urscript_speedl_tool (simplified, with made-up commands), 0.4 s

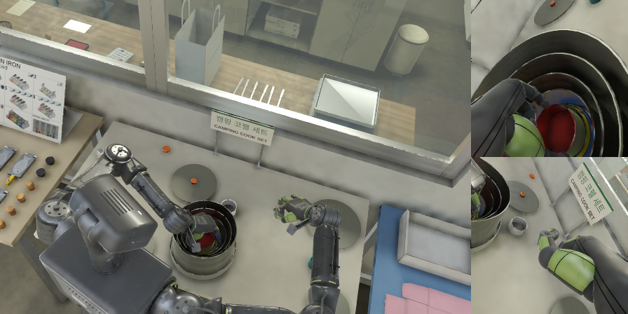R 295 1191 668, 1 100 0, -45 0 89, 3, tips 53 88 73, 21 83 125, 4 128 120, -13 80 122, -35 119 90. L 18 1352 681, 0 100 0, -85 0 -53, 47, tips 15 -4 125, 15 -87 126, 6 -45 63, -10 -43 56, -22 -42 51. Base. Camera 1441, 7 78 62, 100 -9 0

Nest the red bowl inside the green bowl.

right: speedl(in_tool([0.000, 0.000, 0.000, 0.00, 0.00, 0.00]), a=5)
right: rq_move(247)
right: set_thumb([0.000, 0.000, 0.000])
right: set_index([0.000, 0.000, 0.000])
right: set_middle([0.000, 0.000, 0.000])
right: set_ring([0.000, 0.000, 0.000])
right: set_little([0.000, 0.000, 0.000])
left: speedl(in_tool([-0.001, -0.002, 0.038, 0.00, 0.00, 0.00]), a=5)
left: rq_move(170)
left: set_thumb([0.000, 0.000, 0.000])
left: set_index([0.000, 0.000, 0.000])
left: set_middle([0.000, 0.000, 0.000])
left: set_ring([0.000, 0.000, 0.000])
left: set_little([0.000, 0.000, 0.000])
set_base([0.000, 0.000, 0.000])
